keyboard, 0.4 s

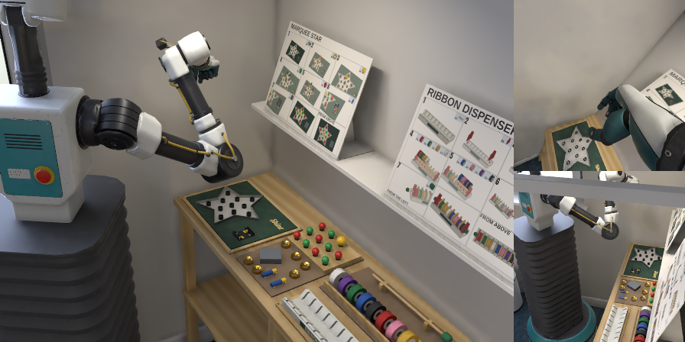R -168 666 1706, -12 96 25, 25 -22 94, 25, tips 15 19 125, 15 75 126, 6 43 74, -10 40 66, -21 39 60. Base. Camera 1160, 1 49 87, 100 -1 0

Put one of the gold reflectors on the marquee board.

> d3 f86 w16 k3 e9 j3
